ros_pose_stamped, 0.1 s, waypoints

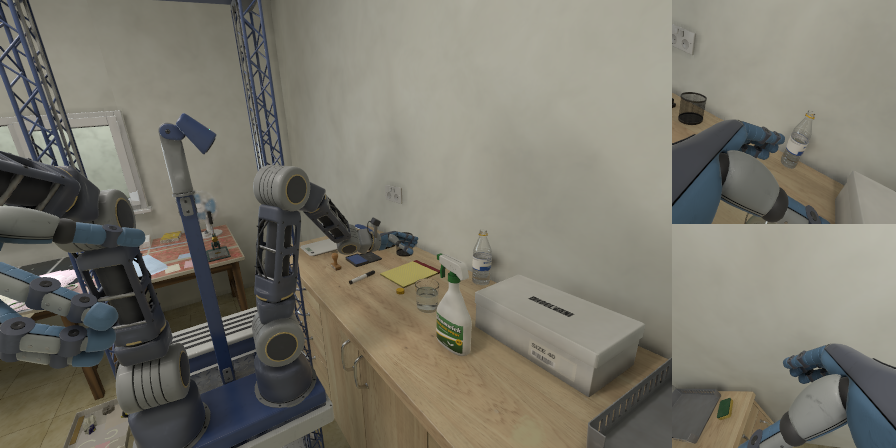R 627 -41 1456, 1 89 -45, 96 -13 -23, 81, tips 13 -10 103, 18 89 104, 3 90 105, -11 90 102. L 129 616 1155, 69 64 -34, 68 -73 -1, 81, tips 13 10 103, 18 -89 104, 3 -89 105, -11 -90 102. Camera 882 20 1540, -87 39 -30, 43 90 -9
right_pose: {position: {x: 0.6270, y: -0.0410, z: 1.4557}, orientation: {x: -0.680, y: -0.515, z: -0.320, w: 0.413}}
right_gripper: {position: 0.0806}
right_thumb: {thumb_x: 0.0125, thumb_y: -0.0103, thumb_z: 0.1033}
right_index: {index_x: 0.0178, index_y: 0.0890, index_z: 0.1043}
right_middle: {middle_x: 0.0033, middle_y: 0.0896, middle_z: 0.1053}
right_ring: {ring_x: -0.0106, ring_y: 0.0899, ring_z: 0.1022}
left_pose: {position: {x: 0.1295, y: 0.6158, z: 1.1553}, orientation: {x: -0.763, y: -0.298, z: -0.533, w: 0.212}}
left_gripper: {position: 0.0806}
left_thumb: {thumb_x: 0.0126, thumb_y: 0.0103, thumb_z: 0.1033}
left_index: {index_x: 0.0178, index_y: -0.0890, index_z: 0.1043}
left_middle: {middle_x: 0.0033, middle_y: -0.0895, middle_z: 0.1053}
left_ring: {ring_x: -0.0106, ring_y: -0.0901, ring_z: 0.1021}

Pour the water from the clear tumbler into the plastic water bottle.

right_pose: {position: {x: 0.6266, y: -0.0415, z: 1.4555}, orientation: {x: -0.680, y: -0.515, z: -0.320, w: 0.413}}
left_pose: {position: {x: 0.1045, y: 0.6153, z: 1.1068}, orientation: {x: -0.767, y: -0.288, z: -0.535, w: 0.205}}
